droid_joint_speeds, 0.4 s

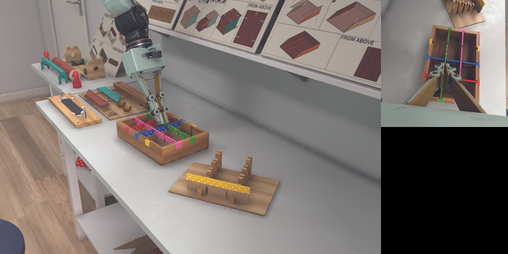R joints 23 39 112 -57 28 113, 703 -426 70, 5 -45 -89, -100 -9 0, 3. Torso joints 12. Camera 122 -1495 584, 50 76 -41, 84 -55 -1

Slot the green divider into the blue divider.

[0.00, 0.00, 0.00, -0.01, 0.00, 0.01, 0.91, 0.000]
